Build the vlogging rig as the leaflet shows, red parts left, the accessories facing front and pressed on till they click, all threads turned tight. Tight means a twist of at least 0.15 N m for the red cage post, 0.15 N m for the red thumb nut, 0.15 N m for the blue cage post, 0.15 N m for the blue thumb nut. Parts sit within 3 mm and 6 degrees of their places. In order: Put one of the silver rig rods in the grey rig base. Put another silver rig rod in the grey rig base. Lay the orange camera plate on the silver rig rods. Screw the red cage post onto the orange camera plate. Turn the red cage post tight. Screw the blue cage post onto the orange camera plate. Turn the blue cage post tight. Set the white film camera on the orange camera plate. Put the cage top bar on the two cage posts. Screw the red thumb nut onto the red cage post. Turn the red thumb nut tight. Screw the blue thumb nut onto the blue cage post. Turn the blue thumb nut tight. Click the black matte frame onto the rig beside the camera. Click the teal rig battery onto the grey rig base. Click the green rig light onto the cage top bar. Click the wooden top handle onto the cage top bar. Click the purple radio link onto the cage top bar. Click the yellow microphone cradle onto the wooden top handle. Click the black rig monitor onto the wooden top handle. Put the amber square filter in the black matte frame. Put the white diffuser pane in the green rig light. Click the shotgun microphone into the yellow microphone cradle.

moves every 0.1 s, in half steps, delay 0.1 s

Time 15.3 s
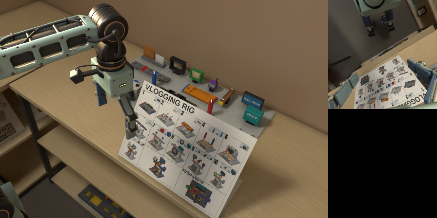C543 R476646389500600500440500580138e402593346

hold
R500496500
R500488500e500488500
R500478500e500476500
R500468500e500464500
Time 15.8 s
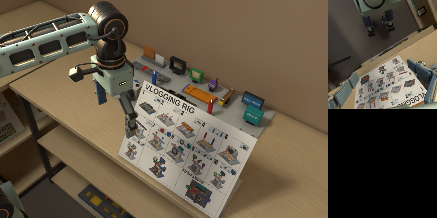C543 R476644389500600500440500580138e402592346

R500458500e500460500
R500448500e501458501
R500448500e501458501
R500456500e501458501
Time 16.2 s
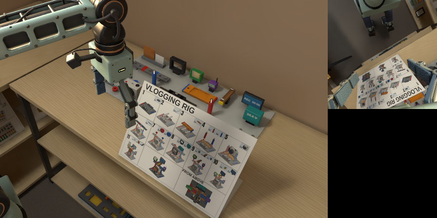C543 R476633389500600500440500580138e402584346

R500460500e500458500
R500460500e500458500
R500458500e500458500
R500456500e500458500
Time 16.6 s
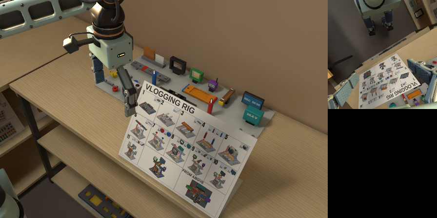C543 R476624389500600500440500580138e402575346

R500460500e500458500
R500462500e500458500
R500460500e500458500
R500460500e500460500
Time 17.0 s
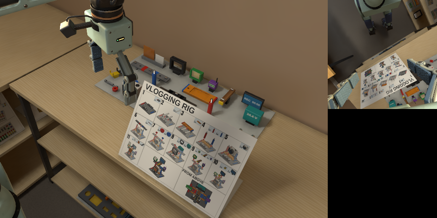C543 R476615389500600500440500580138e402565346

R500460500e500460500
R500458500e500460500
R500460500e500460500
R500460500e500460500
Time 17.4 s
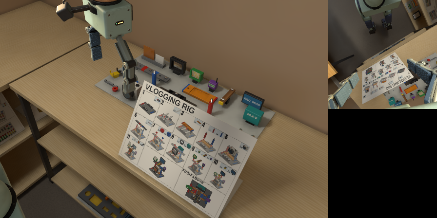C543 R476606389500600500440500580138e402557346

R500462500e500460500
R500464500e499460499
R500472500e499460499
R500482500e499470499
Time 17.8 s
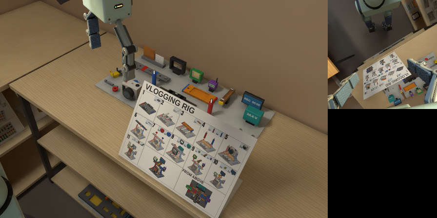C543 R476598389500600500440500580138e402548346

R500492500
hold
hold
hold
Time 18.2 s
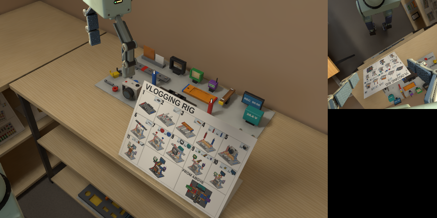C543 R476597389500600500440500580138e402544346

hold
B503498502
R500500500 B511493509
B522486518
B532479526
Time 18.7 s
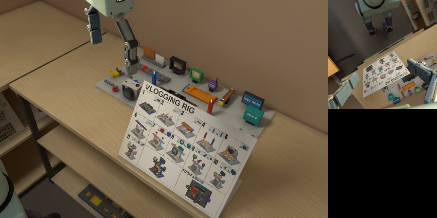C543 R478596391500600500439500579138e404544346

B540475532
B547471538
B551469541
B550469541
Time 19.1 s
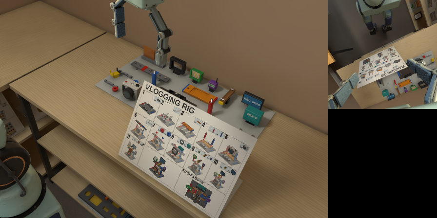C543 R494596402500600500431500572138e423544349

B548471539
B545473537
B538476531
B529481524
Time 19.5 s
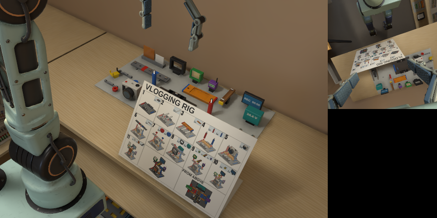C543 R510597416500600500423500564138e446544356

B519488516
B509495507
hold
hold
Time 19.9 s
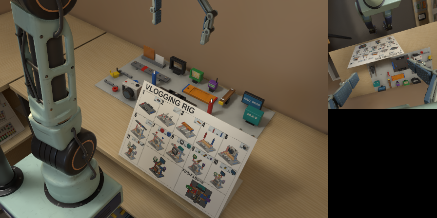C543 R516597422500600500420500561138e456544360

hold
hold
hold
hold
R526516505
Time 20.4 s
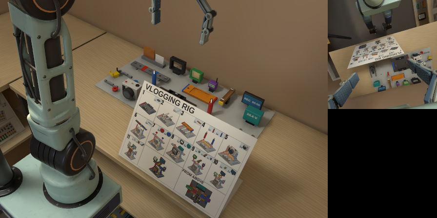C543 R515597422500600500420500561138e456544359

R556532513
R578548519
R589554522500502500500
R594554522
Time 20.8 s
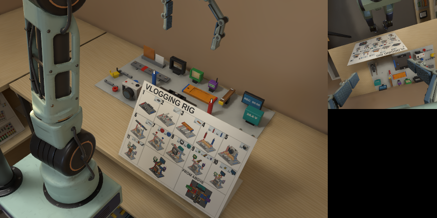C543 R526603424499600500420500561138e461545367

R595556521
R596558522
R594556522501502497500
R594556522
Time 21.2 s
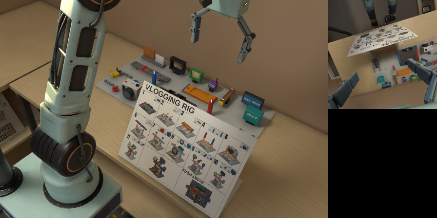C543 R546615429499600499421499561138e475551381

R596556522
R595556523
R595558523
R589562522501502497500
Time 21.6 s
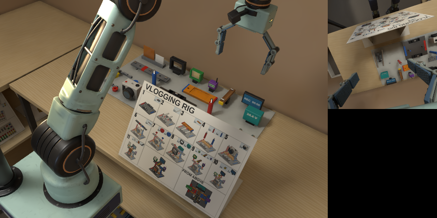C543 R567627434499600499421499562138e491562392

R582570522
R568580518
R555590514501500497460
R540594509501500497460
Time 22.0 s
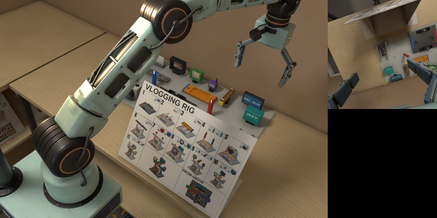C543 R584642438499600499422500563138e508578398

R530596508503500498460
R523596507502500499460
R519598505501500497460
R515598505501500497460
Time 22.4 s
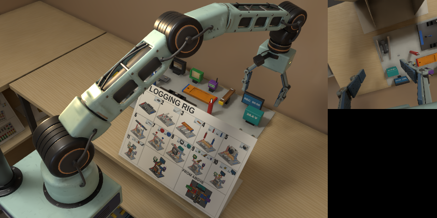C543 R592664440499600500422499563099e514588401

R510594501502500499460
R508594502500500500460
R506594503499500498474
R504592502
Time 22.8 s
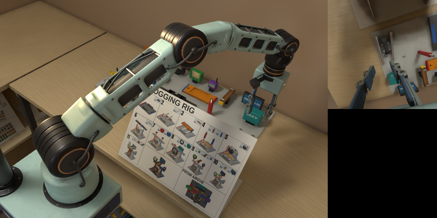C543 R594685441499600500422500563041e518596403

R502590499502500499500
R502578499
R502564499
R501536502
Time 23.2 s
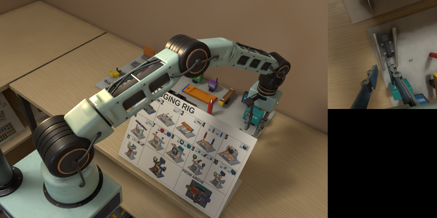C543 R595704441499600500422500563030e521605405

hold
hold
hold
R505522501
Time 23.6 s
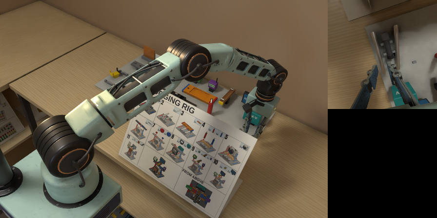C543 R595709441500600500422500563030e522607405

R511544503500502500500
R508550502
R504540502
R501524502
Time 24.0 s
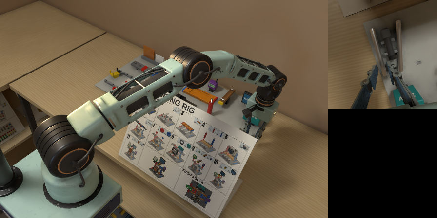C543 R597716441500600500423500563030e524614405

R500510500
hold
hold
hold
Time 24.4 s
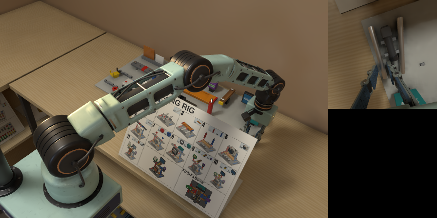C543 R597719442500600500423500563029e524616405

R500500500500500500470
hold
hold
hold
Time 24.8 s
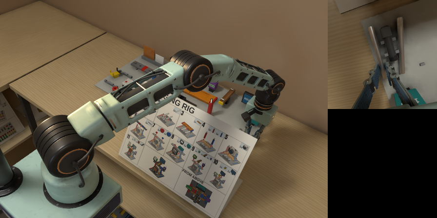C543 R597719442500600500423500563014e524615405

hold
hold
R500496500e495500507
R498472501
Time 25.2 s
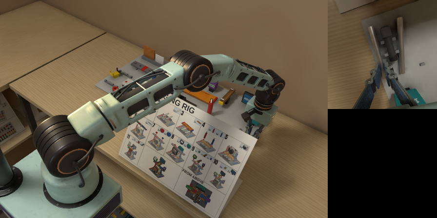C543 R597719442500600500423500563013e524615405

R498444504
R492420507
R479416512
R462422527498498501500
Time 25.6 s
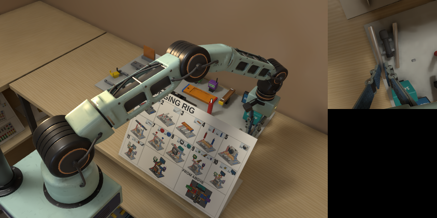C543 R595707443500600501423500563013e522609406

R444434539
R430454550
R422472557500498500500
R417486560
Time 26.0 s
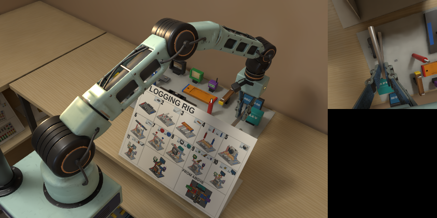C543 R582694452500600500422500563013e513595409

R414490564
R414492564498498501500
R413494565
R413494565501498502500
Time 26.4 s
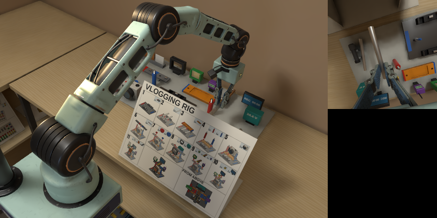C543 R564692466501600500421501561013e501588415

R414494564
R414496564
R415500564500498500500
R419512559
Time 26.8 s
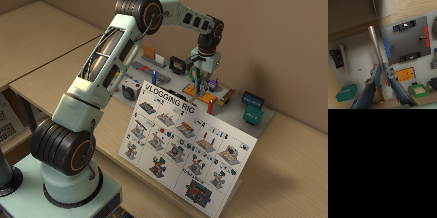C543 R545691480500600500421500561013e491585421

R426530555e461518532
R440554544499498503500
R458570531
R478572518
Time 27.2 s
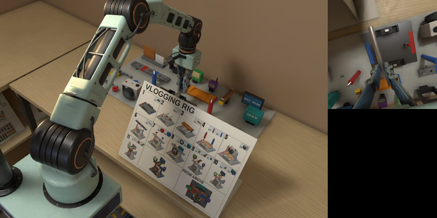C543 R530700491500600499420500560013e483589427

R491558508
R498532501502500499500
hold
hold
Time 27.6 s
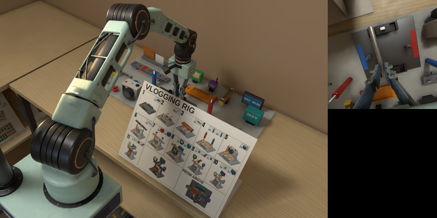C543 R528710492500600500420500560013e483596431

hold
R500504500
R501506502
R501508502
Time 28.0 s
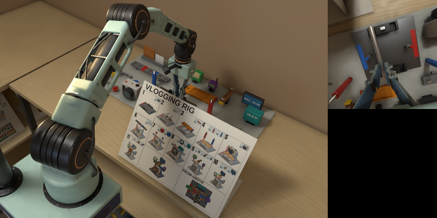C543 R528711492500600500420500560013e483596431

R500506500
R500506500
R500508500
R500514500
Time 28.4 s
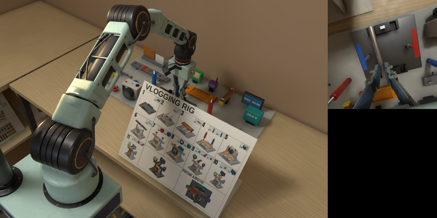C543 R528712492500600500420500560013e483597431

R500516500
hold
R500502500
hold
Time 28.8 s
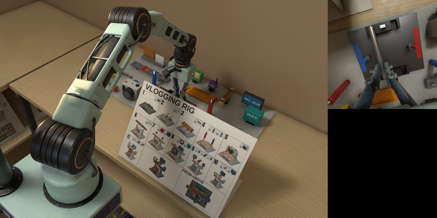C543 R528715492500600500420500560013e484599432

hold
R500500500500500500510
hold
hold
hold
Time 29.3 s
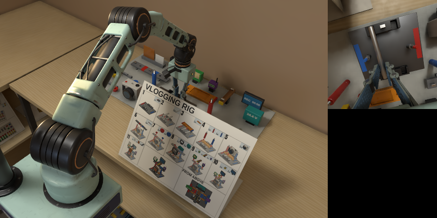C543 R528715492500600500420500560024e484599432

R500486500
R502460499
R514440492500502500500
R531436477498504501500
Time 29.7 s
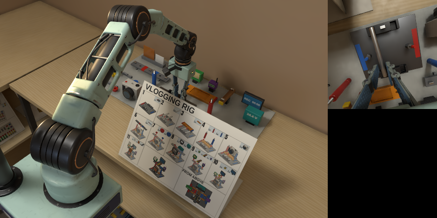C543 R528711492500600500420500560023e483596431

R552446463498506501494
R567464452499506503500
R574482445498508504500
R580490442498508504500
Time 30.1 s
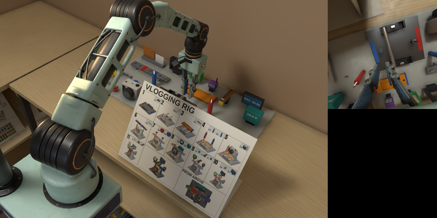C543 R538699485499600499422500563017e488590426

R580496442497508502500
R581498441497510502500
R583500440497510502500
R585500439497510502500
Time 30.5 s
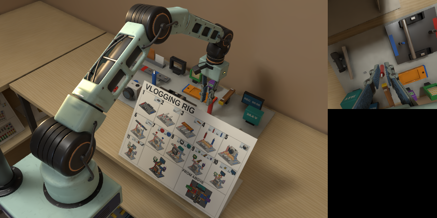C543 R556698472497600498427499568018e498592421

R581502441497508502500
R580508442497508502500
R576518444497508502500
R567534452498508501500
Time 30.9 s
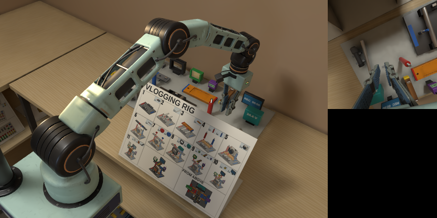C543 R574698459494600495431500573018e510600415

R551546464
R527552479499502498500
R512540493499502498500
R504520500
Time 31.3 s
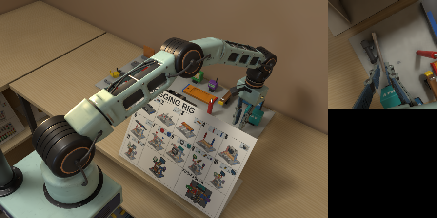C543 R585707451493600494434500575018e518611412

hold
hold
hold
R498502501500498500500
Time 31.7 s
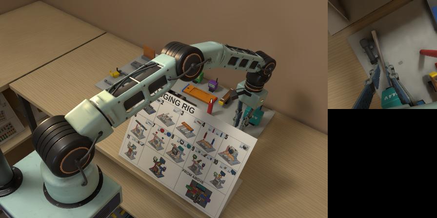C543 R586710451494600494435500576018e519613412

R497508499500496500500
R497524499
R498540501
R500542500
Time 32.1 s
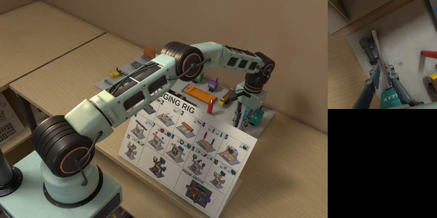C543 R585712451494600494433500575018e519613412

R500532500
R500518500
hold
hold
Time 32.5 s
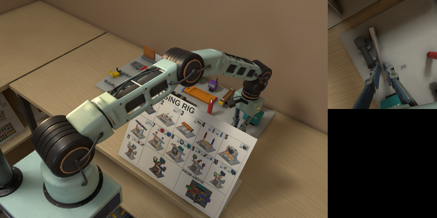C543 R585719451494600494433500575017e520618412

R500500500500500500482
hold
hold
hold
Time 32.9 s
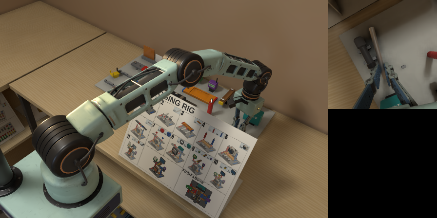C543 R585719451494600494433500575014e520618412

R498496501e496498505
R498470501e493482504
R499440503e491466501
R495416503e487452498
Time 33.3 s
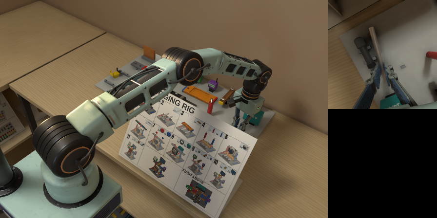C543 R585717451494600494433500575013e519616413

R484412509e481446499
R471414522498496501500e473446504
R456420535e465448511
R438440545499496503500e456456519
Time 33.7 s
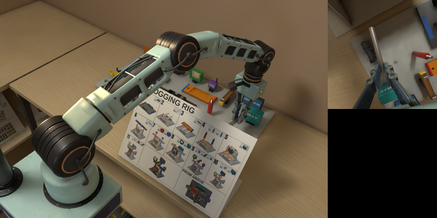C543 R582699454494600494432500574013e514604413

R424460556501494502500e449458523
R416480563500492500500
R413492565498492501500
R411498566498492501500
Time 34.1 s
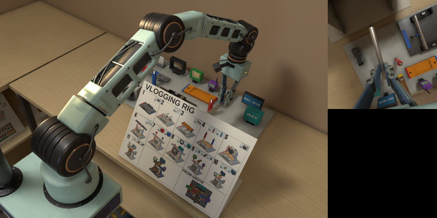C543 R566689465494600494429500571013e503594418

R411498566501492502500
R411496566501494502500
R411498566500494500500
R411502566500492500500
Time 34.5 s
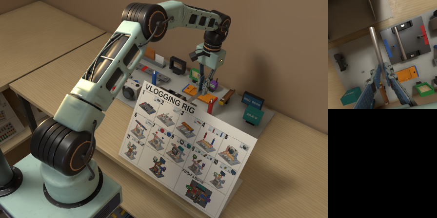C543 R546688480494600494425500567013e493592424

R411504566501492502500
R416516563501494502500
R421532560500494500500
R437556546500494500500
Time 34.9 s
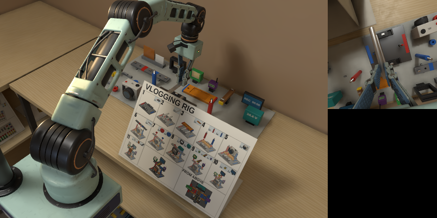C543 R527690494494600493422500563013e484593429

R455572533
R476574519501498502500
R491562508
R497536502
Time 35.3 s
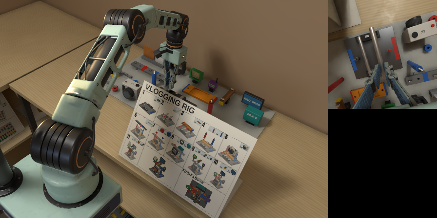C543 R517704501495600492420500560013e480603435

hold
hold
hold
R502512499
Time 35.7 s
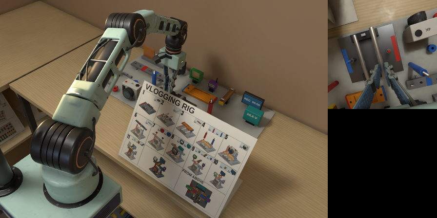C543 R516709502494600493420500560013e481605436

R502522499
R500520500
R501512502
R500514500
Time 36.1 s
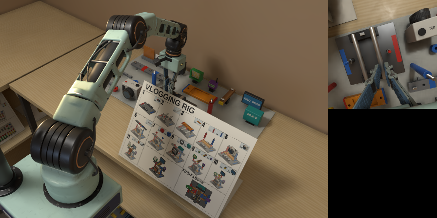C543 R516712502494600493420500560013e481607436

R500516500
R500510500
hold
R500500500
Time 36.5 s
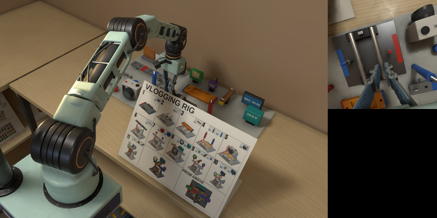C543 R516715502494600493420500560013e481609437

hold
R500500500500500500510
hold
hold
hold
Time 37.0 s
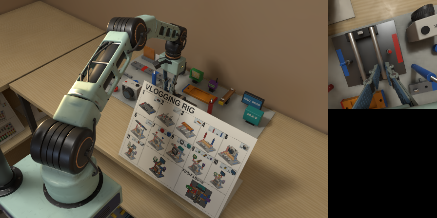C543 R516715502495600493420500560023e481609437

R500496500
R502474499
R509454499
R536456498503500498500
